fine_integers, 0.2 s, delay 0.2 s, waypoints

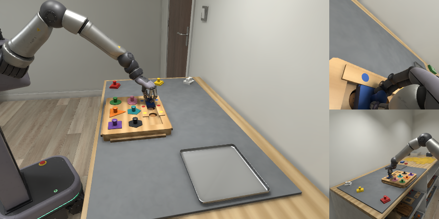R 498 -502 857, 0 -3 -100, 45 -89 3, 10, tips 13 28 104, 20 52 105, 6 50 105, -9 35 50. Base. Camera 8 -1140 1250, 59 65 -48, 75 -66 3
49760,-50203,85726,30271,7197,-59,1012,1291,2828,10410,2002,5168,10531,565,5033,10542,-858,3519,4978,0,0,0

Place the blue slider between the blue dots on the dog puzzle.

50779,-48362,85710,30377,7248,-63,0,1361,3239,10306,1954,4885,10409,561,4888,10493,-854,3444,5029,-5,26,0
